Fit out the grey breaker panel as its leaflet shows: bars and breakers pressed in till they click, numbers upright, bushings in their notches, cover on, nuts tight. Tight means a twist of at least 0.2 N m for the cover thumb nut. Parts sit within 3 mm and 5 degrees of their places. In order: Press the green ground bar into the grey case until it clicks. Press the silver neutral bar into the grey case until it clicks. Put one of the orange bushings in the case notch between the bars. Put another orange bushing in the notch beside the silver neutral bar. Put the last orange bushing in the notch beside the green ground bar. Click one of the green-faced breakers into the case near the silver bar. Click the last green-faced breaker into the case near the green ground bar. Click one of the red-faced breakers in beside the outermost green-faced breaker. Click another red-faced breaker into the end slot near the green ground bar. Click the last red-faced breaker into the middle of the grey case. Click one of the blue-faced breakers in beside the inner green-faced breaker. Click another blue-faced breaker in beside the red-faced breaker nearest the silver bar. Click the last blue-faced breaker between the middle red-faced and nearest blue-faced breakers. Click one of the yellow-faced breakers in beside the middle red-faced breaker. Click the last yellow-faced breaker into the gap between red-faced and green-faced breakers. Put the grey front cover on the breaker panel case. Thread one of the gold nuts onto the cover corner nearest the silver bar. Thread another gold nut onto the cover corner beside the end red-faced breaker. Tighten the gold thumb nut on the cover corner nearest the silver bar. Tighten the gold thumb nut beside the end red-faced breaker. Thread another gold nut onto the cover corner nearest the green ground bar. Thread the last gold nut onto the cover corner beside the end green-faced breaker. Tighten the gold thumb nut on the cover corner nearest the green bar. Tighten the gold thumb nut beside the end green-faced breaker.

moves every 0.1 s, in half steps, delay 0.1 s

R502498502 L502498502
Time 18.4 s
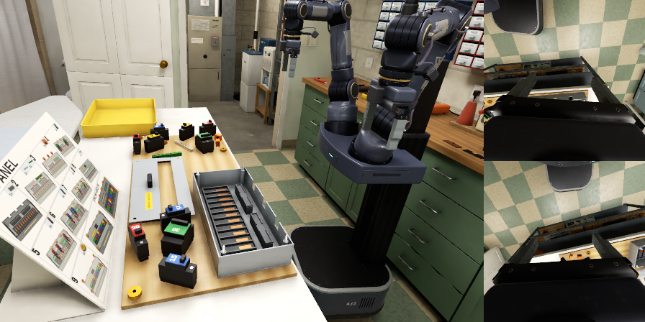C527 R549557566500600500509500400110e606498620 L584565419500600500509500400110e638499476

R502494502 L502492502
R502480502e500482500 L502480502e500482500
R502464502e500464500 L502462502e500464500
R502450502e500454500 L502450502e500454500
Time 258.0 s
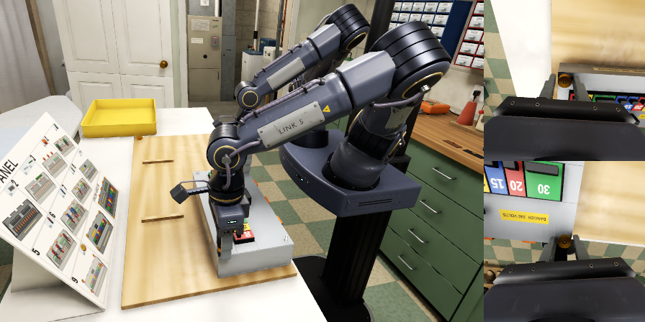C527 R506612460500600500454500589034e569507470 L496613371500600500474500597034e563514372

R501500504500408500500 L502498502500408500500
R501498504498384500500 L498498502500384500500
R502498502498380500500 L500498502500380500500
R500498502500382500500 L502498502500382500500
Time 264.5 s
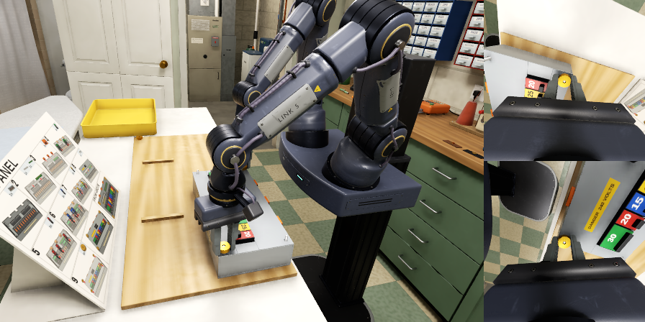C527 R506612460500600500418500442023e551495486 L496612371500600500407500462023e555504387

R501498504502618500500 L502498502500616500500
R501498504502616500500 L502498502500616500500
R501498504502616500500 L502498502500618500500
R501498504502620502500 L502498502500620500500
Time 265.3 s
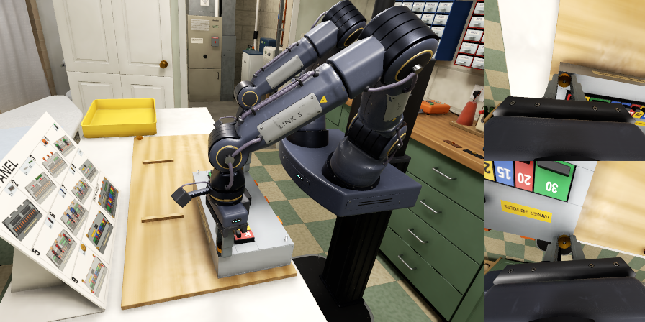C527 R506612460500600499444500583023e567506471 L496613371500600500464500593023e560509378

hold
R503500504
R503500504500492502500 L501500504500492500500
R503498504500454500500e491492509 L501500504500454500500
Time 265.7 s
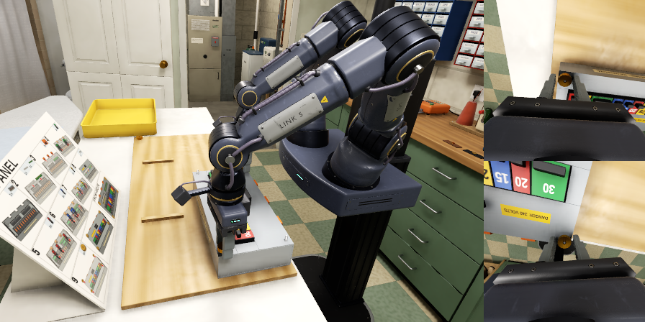C527 R506612460500600500446500584034e567506471 L496612371500600500466500594034e560509378

R502498502500410500500 L501498504500412500500
R500498502500388500500 L500496502500388500500
R500498502500386500500 L500498502498386500500
R500498502500386500500 L500498502498386500500
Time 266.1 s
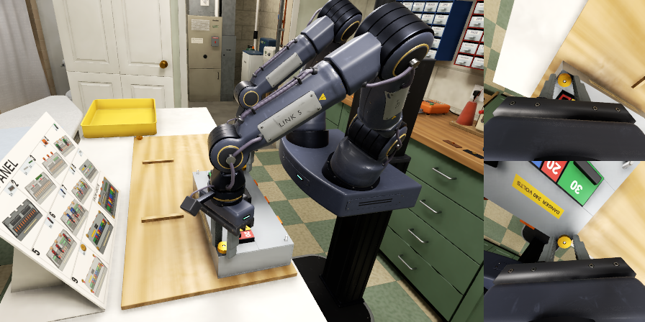C527 R506612460500600500411500545034e563502475 L496612371500600500423500564034e559508381

R500500502500388500500 L501498504500388500500
R503500504500386500500 L500498502500386500500
R503498504500388500500 L502498502500388500500
R502498502500386498500 L502496502500384500500
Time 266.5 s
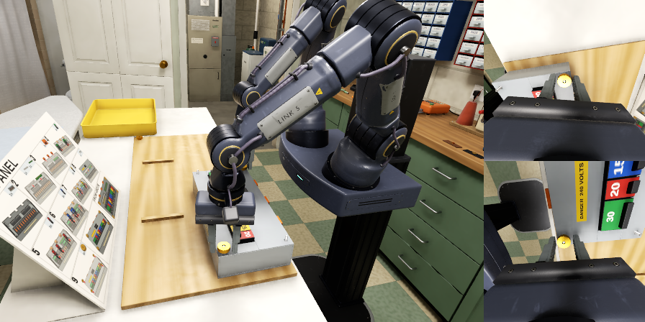C527 R506612460500600500407500464034e555496483 L496613371500600500401500486034e556505385

R500498502500388498500 L500496502500386500500
R500498502500386500500 L500498502500386500500
R502498502498386500500 L503498504500386500500
R503498504500386498500 L503498504500386500500
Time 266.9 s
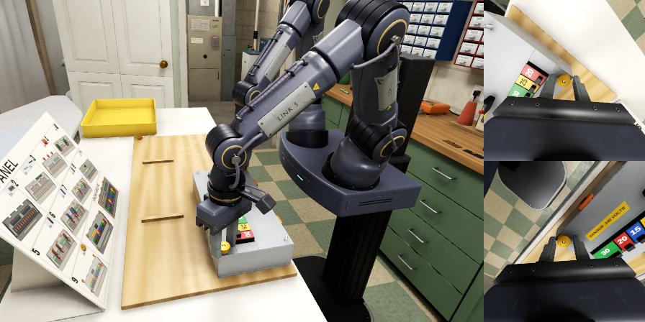C527 R506612460500600500464500407034e546493491 L496612371500600500444500417034e553503390

R501500504500386500500e462498526 L500498502500386500500
R500500502500386500500 L500500502500386498500
R502498502500386500500 L502498502500386498500
R500498502500388500500 L503498504500386500500
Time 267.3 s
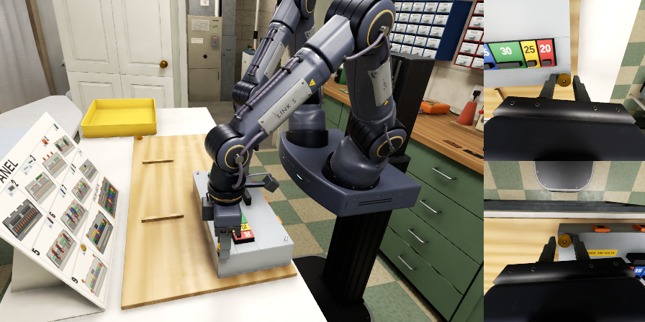C527 R506612460500600500546500411034e538492498 L496612371500600500524500403034e549502396

R503500504500388500500 L503498504500388500500
R502500502500386500500 L502498502500386500500
R502498502500386500500 L500498502500386500500e474500538
R500498502500388498500 L500498502498388500500
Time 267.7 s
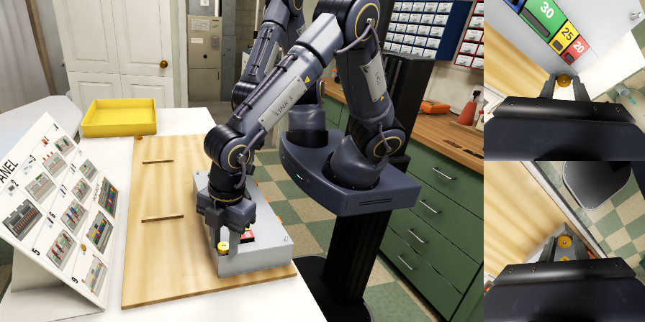C527 R506612460500600500597500475034e529493504 L496612371500600500589500454034e545501402

R501498504500388498500 L500498502498386500500
R500498502500388500500 L502498502500386500500
R502500502500386500500e471510519 L502498502500388500500
R502500502500388500500 L502498502500388500500
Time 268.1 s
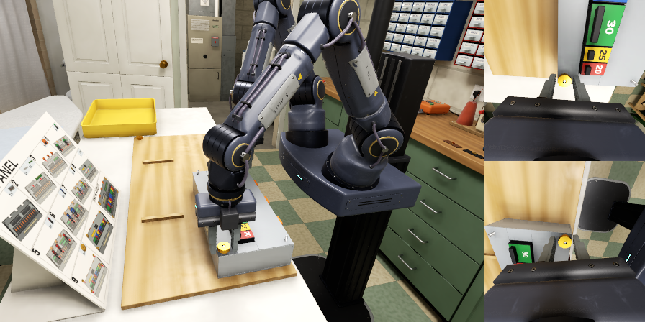C527 R506612460500600500584500555034e522495510 L496612371500600500594500535034e540502410

R502500502500388500500 L500498502500388500500
R502500502500388500500 L500498502500388500500
R502498502498388500500 L502498502500388500500
R502498502498388500500 L502498502500388500500
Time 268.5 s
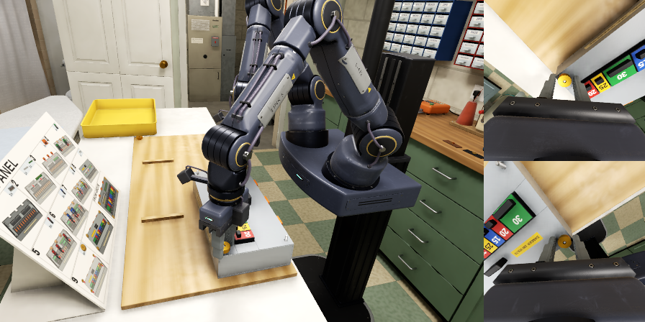C527 R506612460500600501516499599034e515498514 L496612371500600500537500593034e534504417

R502500502500392500466 L502498502498392500466
R500500502500432500500 L500498502498432500500
R500498500500474500500 L502500502500474500500
hold
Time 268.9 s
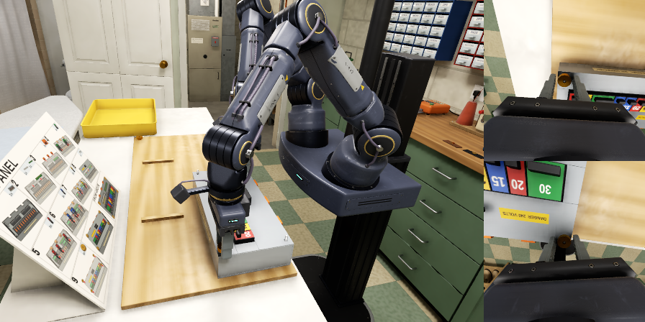C527 R506612460500600500449500586034e510501519 L496612371500600500469500595034e530507424

hold
hold
hold
hold
R503500504500548500500 L502498502500548500500
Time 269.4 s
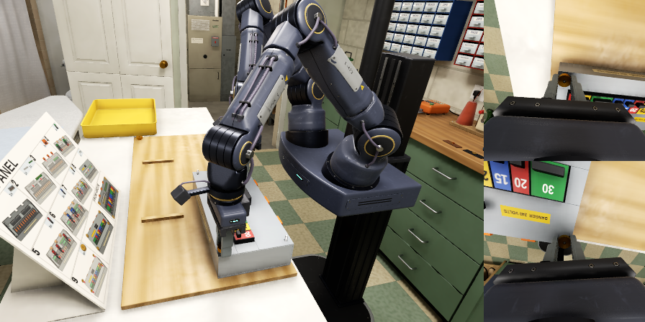C527 R506612460500600500447500585023e510501519 L496612371500600500468500595023e530507424

R503500504500594500500 L502498502500594500500
R503500504500616500500 L502498502500616500500
R502500502500616500500e534482474 L502498502500616500500
R502500502500620500500 L502498502500618500500
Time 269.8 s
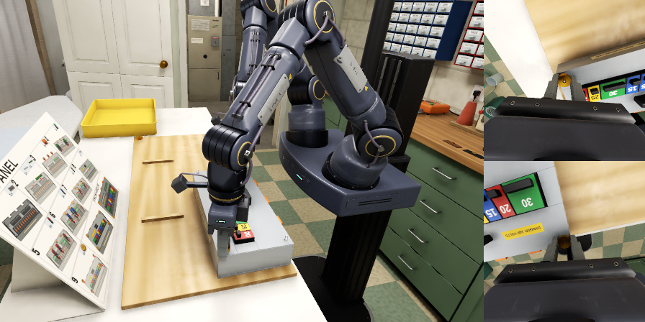C527 R506612460500600500497500600023e513499516 L496612371500600500520500598023e533504419

R502500502500618500500 L502498502500616500500
R502500502500616500500 L502498502500616500500
R502500500500616500500 L502498502500616500500
R502500500500616500500 L502498502500616500500
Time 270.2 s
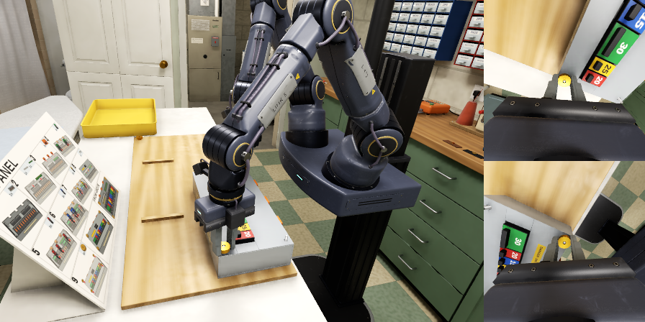C527 R506612461500600500575500566023e521495511 L496612371500600500588500548023e539502411

R502500500500614500500 L502498502500616500500
R502500500500616500500 L502498502500616500500
R500498500500616500500e539494466 L502498502500616500500
R500498500500616500500 L502498502500616500500
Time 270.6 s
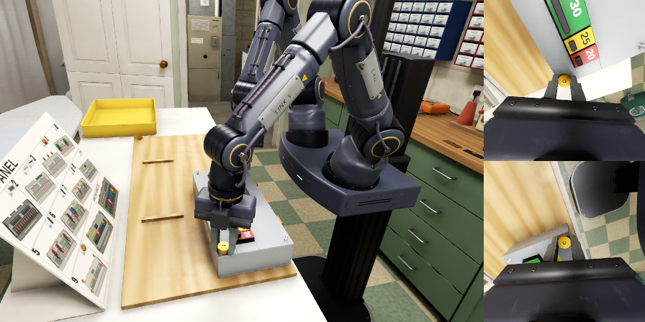C527 R506612461500600500599500488023e528493506 L496612371500600499594500465023e544501404

R500498500500618500500 L502498502500618500500
R500498500500616500500 L502498502500614498500
R498498500500618502500 L502498502500618498500
R498498500502614502500 L502498502500614500500
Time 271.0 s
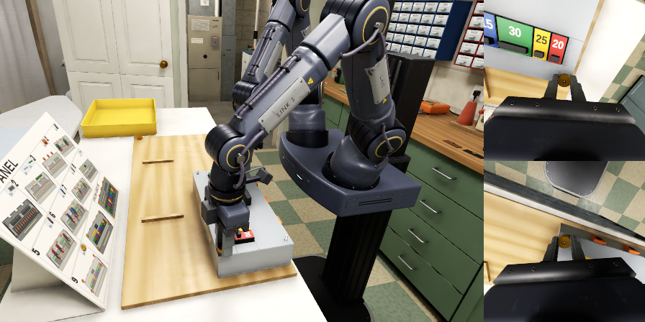C527 R506612461501600500555499417023e536492499 L496612371500600500535500406023e549501397

R498498500502618500500 L502498502500616500500
R498498502500616502500 L502498502500616500500
R498498502500616502500 L502498502500618500500
R498498502502618502500 L502498502500618500500
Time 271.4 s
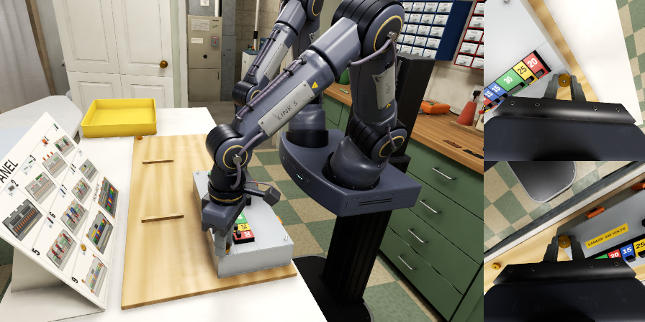C527 R506612460501600500475500403023e544493492 L496612371500600500454500411023e552503391

R498498502502614502500 L502498502498614500500
R499498504500598502500 L502498502498598500500
R499498504500582502500e534516468 L502496502500580500500
R499498504500574500500 L502496502500574500500
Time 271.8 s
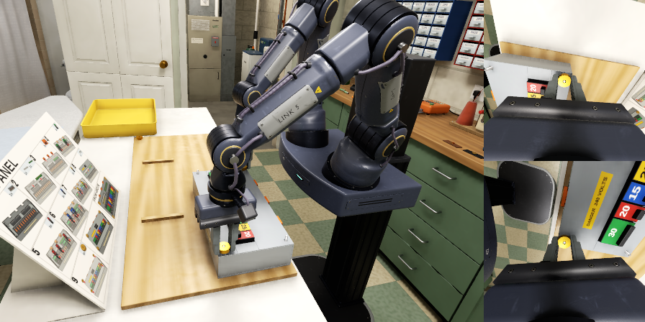C527 R506612460500600500413500451023e552495485 L496613371500600500404500472023e556505386

R499498504502570500500 L502496502498572500500
R499498504502570502500 L502496502498570500500
R501498504502566502500 L502496502500564500500
R501498504500544500500 L502496502500544500500
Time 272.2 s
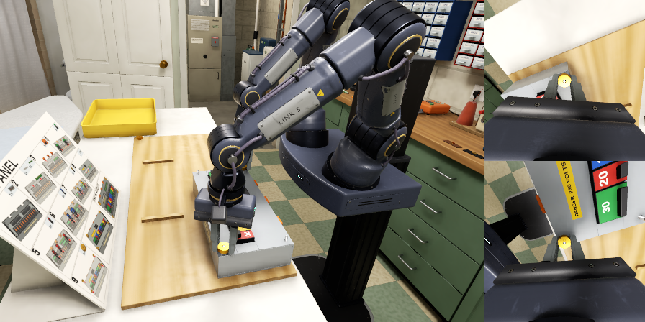C527 R506612460500600500400500502023e558498480 L496613371500600500403500524023e557506383

hold
hold
hold
R501498504502536502500 L500496502500534500500
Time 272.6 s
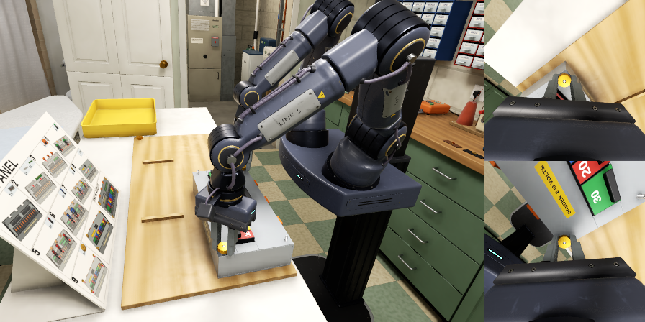C527 R506612460500600500402501521023e560499478 L496613371500600500410500543023e558507382

R501498504502566502500 L500496502500562500500
R501498504500554502500 L502496502500550500500
hold
R501498504500506500500
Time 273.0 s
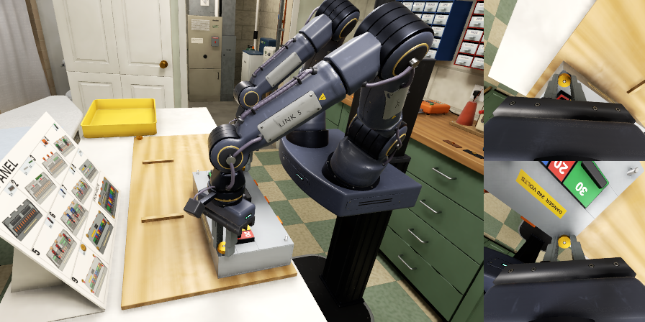C527 R506612460500600500412500548023e563502475 L496613371500600500425500566023e559508380

hold
hold
R501498504500502500513 L502496502500502500513
hold
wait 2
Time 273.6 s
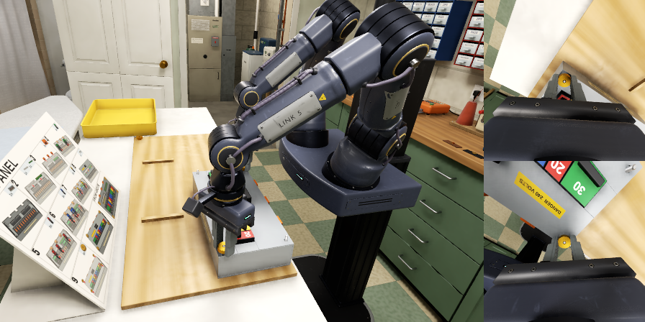C527 R506612460500600500413500550023e563502475 L496612371500600500426500568027e559508380

L501498504
hold
R502494502 L501494504
R501468508500498500500 L500472502
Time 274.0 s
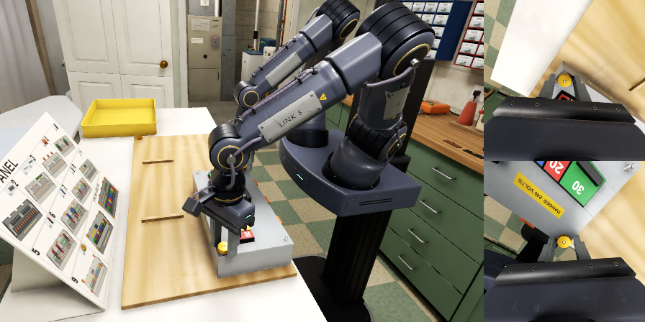C527 R506612460500600500414500550036e563502475 L496612371500600500427500568036e559508380

R501444518500490500500 L500446502498500500506
R501444548500470500500 L503434504
R499458583500448500500e493454570 L503440504
R496468606500432500500 L501462504
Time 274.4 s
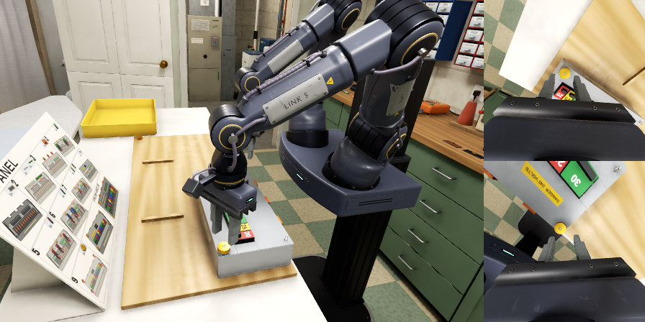C527 R506602467500600500407500537036e565496482 L496602371500600499427500568036e562504382

R495476614500426500503
R496482618502424500500 L500498502
R496484620502424500504
R495484622500420500500
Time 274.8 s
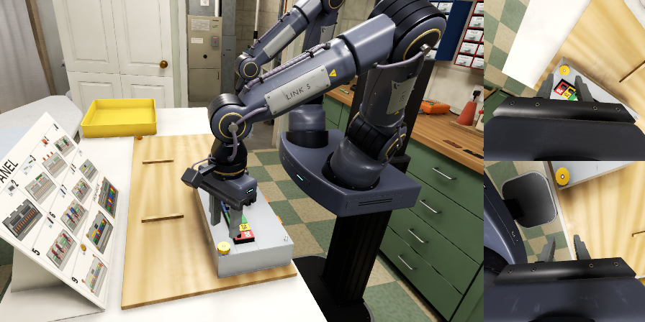C527 R505598491500600500401500484036e561486503 L496599371500600500427500568042e564503383

R495486624500420500506
R495486624502420500500
R496484618502424502500
R497486598502438502500e505512627
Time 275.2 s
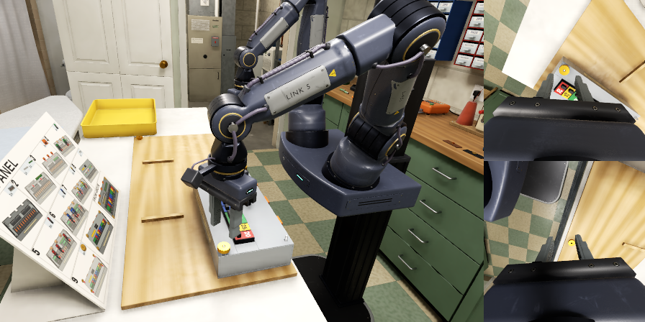C527 R504595516500600499426500432042e557481532 L496599371500600500427500568042e564503383

R499492575502452500500e510510567
R500492563504460499500e521500503
R499490561502460502500e526494472
R498486581502448502500e524494472
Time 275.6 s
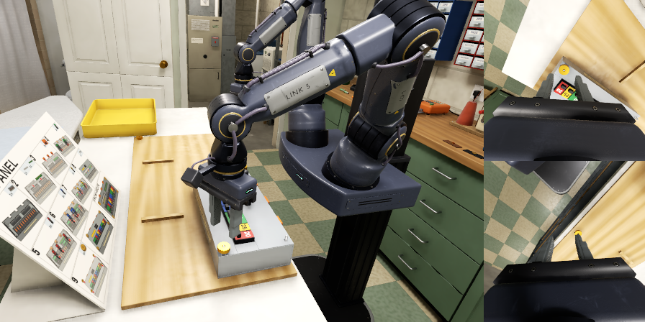C527 R504593532500600500454500411042e560483549 L496599371500600500427500568042e564503383

R498484602502436500500
R495484614500428500500
R495486614500426500500e493500491
R499488595502438500500e486500490
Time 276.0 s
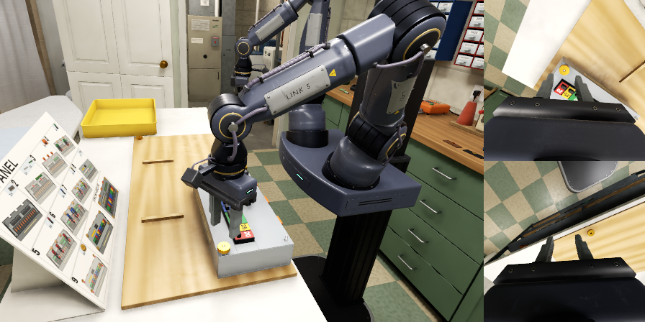C527 R503590553500600499499499400042e563482545 L496599371500600500427500568042e564503383

R499490573502454500500e485500496
R500494542502472500500
hold
hold
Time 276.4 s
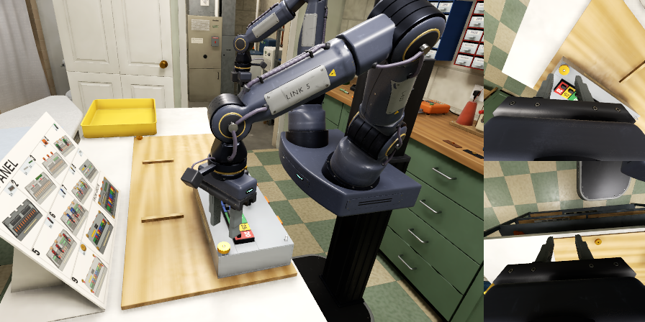C527 R503589566501600500528500404042e561482544 L496599371500600499427500568042e564503383

hold
hold
hold
L502498500
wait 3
R500498502 B500498501
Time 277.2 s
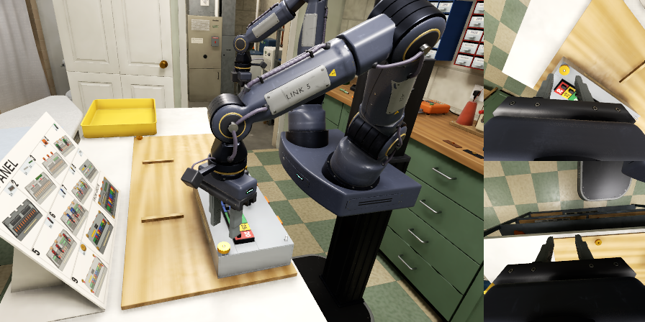C527 R503589565501600500528500404042e561482544 L496599371500600499427500568042e564503383

B499490506
L500498502 B497477514
B496464523
B495452531
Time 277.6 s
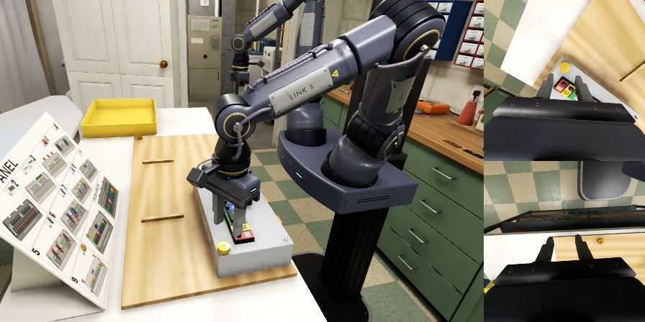C527 R500588569500600501531501405042e559482548 L498599374500600500425500566042e565503387

B495444537
B495439540
B495437541
B495437541
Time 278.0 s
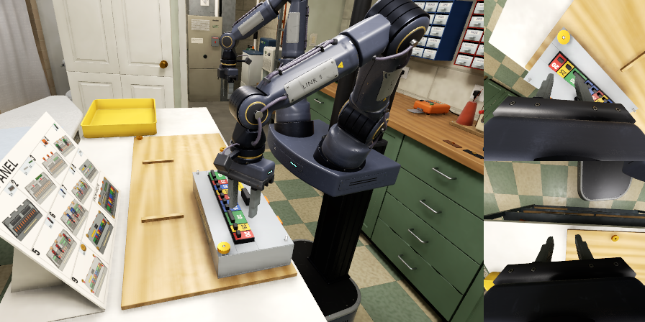C527 R486589583500600501541500409042e548482567 L506599389500600500418500557042e571503407

B495442538
B495448533
B496458527
B497469520
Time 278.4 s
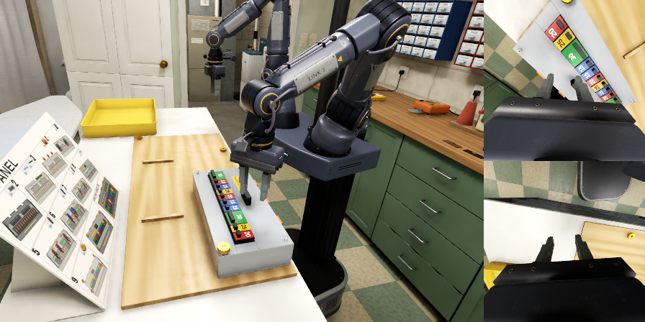C527 R472589595501600500550500414042e535482586 L512599404500600499412500548042e575503430

R504498497 L504500497 B498483511
hold
hold
hold
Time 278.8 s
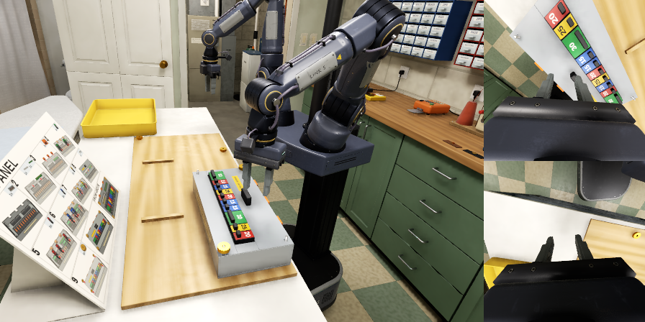C527 R468589597500600500553500415042e530482592 L514599407500600499411500546042e576503438

hold
hold
hold
hold
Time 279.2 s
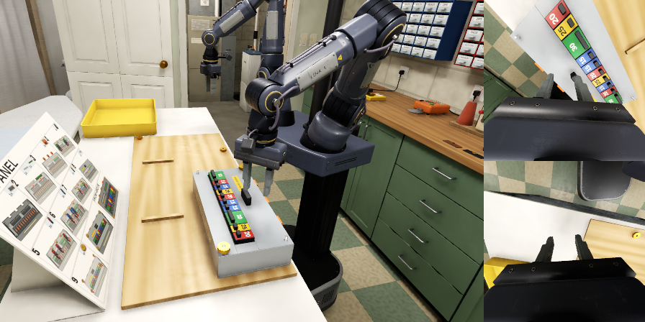C527 R468589597500600501553500415042e530482592 L513599408500600499411500546042e576503438

L496500525500484500500
L490500552500466500500
L484500577500448500500
L480502594500436500500
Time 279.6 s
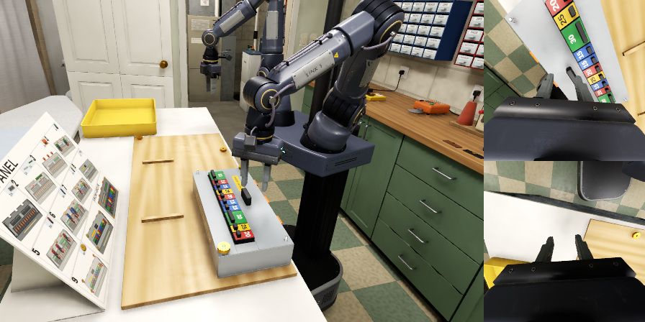C527 R468589597500600501553500415042e530482592 L512599414500600500405500531042e575502439

L476502609500428500500
L475502611500424500500
L475502611500422500500
L477502611500422500500
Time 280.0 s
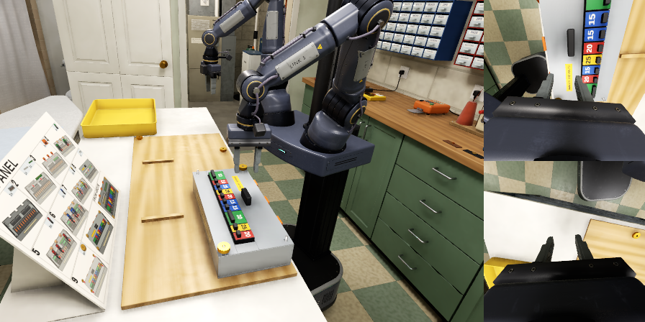C527 R468589597500600501553500415042e530482592 L507600437500600499402500479042e571497447

L477502611500422500500
L475502611502422502500
L475502613502422502500
L477504611500424500500
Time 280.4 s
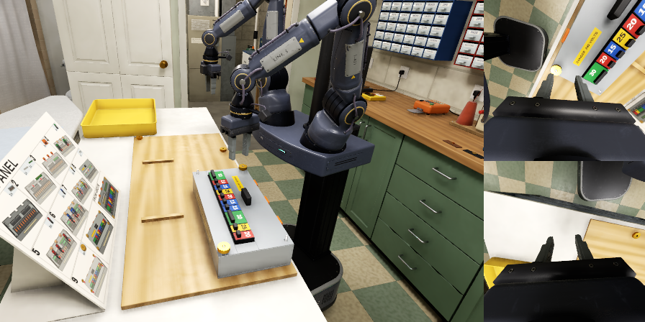C527 R468589597500600501553500415042e530482592 L502601460500600500429500429042e564494455

L476502609500424500500
L476502609502424500500
L476502609502424500500
L476504609500424500500
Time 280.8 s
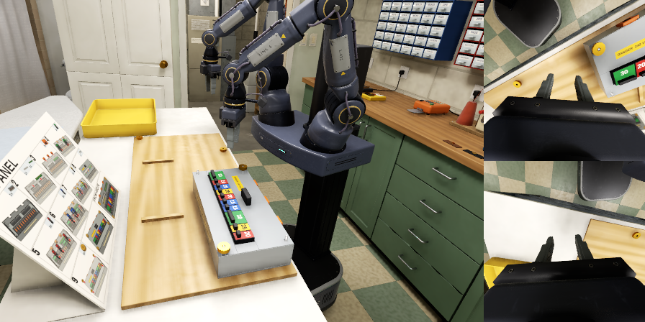C527 R468589597500600501553500415042e530482592 L497601484501600500477500403042e555492466

L474504609500424502500
L475506611500422502500
L476514607500424500500
L478526607500426500500
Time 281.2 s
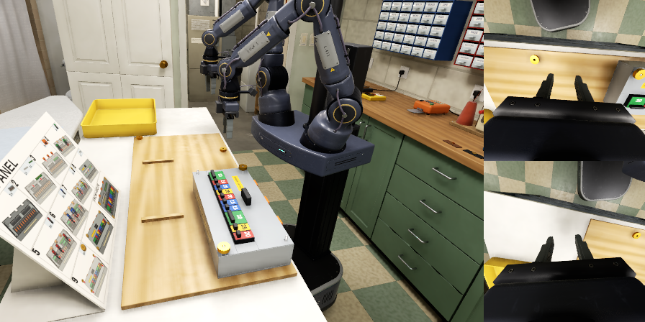C527 R468589597500600501553500415042e530482592 L491603507500600500532500405042e547492482

L482544590500436502500
L487558571500450502500
L493566544502468502500
L497562523502484502500
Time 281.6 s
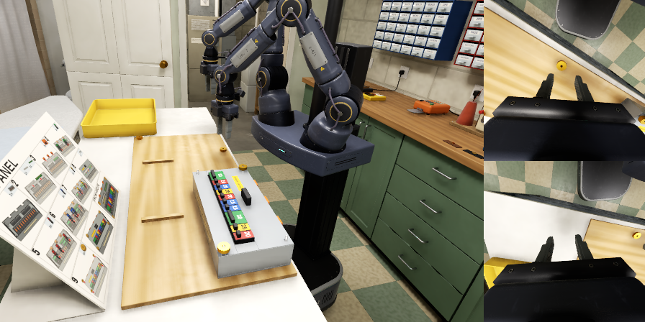C527 R468589597500600500553500415042e530482592 L487613525500600499569499427042e538497501

L501540506
L502516500
L502504498500500500500
hold
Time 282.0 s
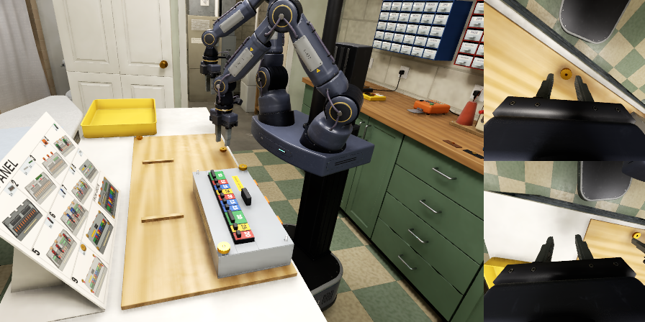C527 R468589597500600500553500415042e530482592 L487621527500600500571500430042e533502505

hold
L504498499
L504500499
L506514497
L505528495
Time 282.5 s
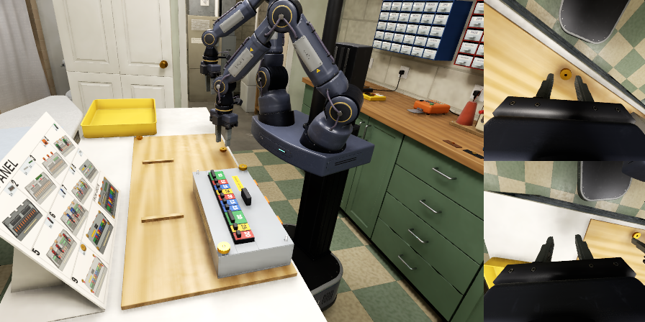C527 R468589597500600500553500415042e530482592 L487621527500600500572500430042e532502505

L505534495
L504530497
L504520497
hold
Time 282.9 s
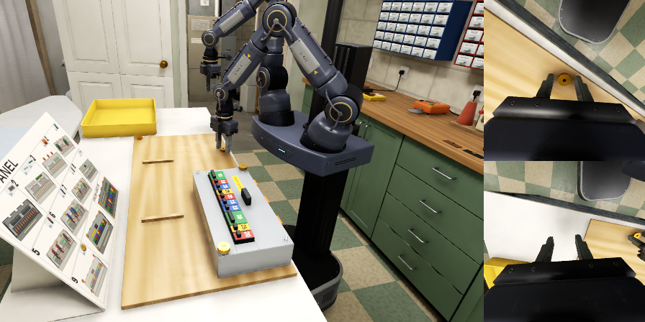C527 R468589597500600500553500415042e530482592 L488628526500600500572499430042e529505506

hold
L502498500500500502460
L502498500500500502460
L502498500500500500460
hold
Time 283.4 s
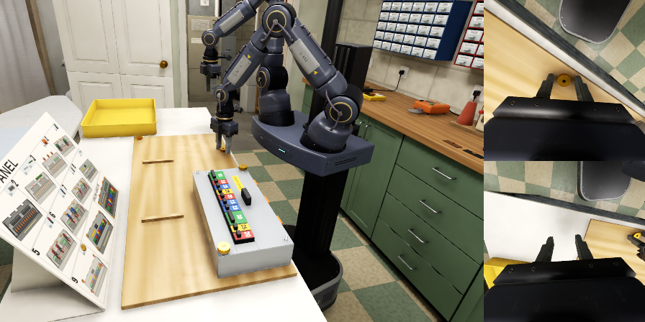C527 R468589597500600500553500415042e530482592 L488629526500600500572500430041e529506507

L502498500500500500473
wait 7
L504498497
hold
hold
